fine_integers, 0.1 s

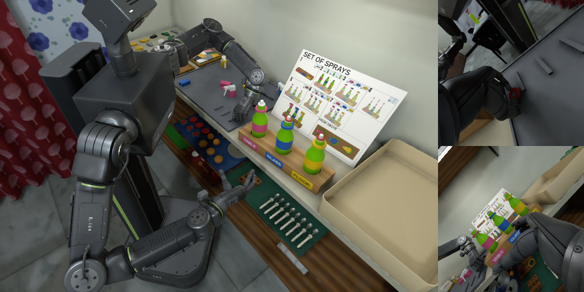R 375 -72 931, -14 99 0, 99 14 0, 81, tips 13 -10 103, 18 89 104, 3 90 105, -11 90 102, -24 88 86. L 333 305 833, 2 3 -100, 59 81 4, 10, tips 14 -23 91, 15 -54 92, 6 -37 56, -9 -34 51, -18 -34 46. Base. Camera 449 -578 1569, -17 68 -71, 98 20 -4
37500,-7154,93137,-11044,-12709,-11037,8060,1259,-1037,10329,1770,8901,10426,334,8964,10527,-1052,8992,10217,-2364,8786,8575,33259,30523,83332,9687,29756,612,1029,1434,-2259,9056,1455,-5419,9161,557,-3675,5642,-862,-3408,5088,-1801,-3389,4601,0,0,0

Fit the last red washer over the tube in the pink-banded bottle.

37509,-7157,93128,-11049,-12724,-11037,8060,1252,-1034,10329,1776,8898,10428,330,8961,10529,-1056,8989,10218,-2367,8783,8577,33257,30502,83524,9685,29757,610,694,1412,-2411,8941,1551,-5027,8997,555,-3673,5691,-833,-3385,5101,-1766,-3391,4600,3,14,-4
